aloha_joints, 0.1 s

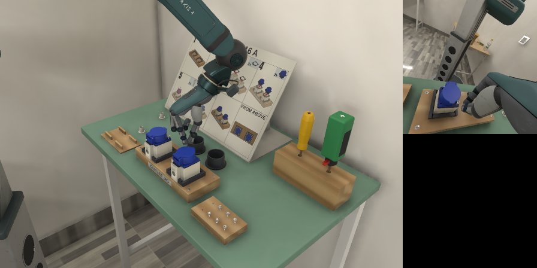R joints 81 79 58 80 -164, 117 -488 108, -16 -1 -99, 5 100 -2, 0, tips 15 39 124, 17 52 126, 7 44 73. Torso joints 838. Base. Camera -639 -424 608, 84 -11 -54, -13 -99 1
[1.406, 1.384, 1.012, 1.393, -2.866, 0.00, 0.015, 0.039, 0.124, 0.017, 0.052, 0.126, 0.007, 0.044, 0.073, 0.838, 0.000, 0.000, 0.000]

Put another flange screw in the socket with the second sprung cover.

[1.404, 1.277, 1.132, 1.321, -2.706, 0.05, 0.016, 0.031, 0.124, 0.016, 0.062, 0.126, 0.007, 0.044, 0.074, 0.838, 0.000, 0.000, 0.000]
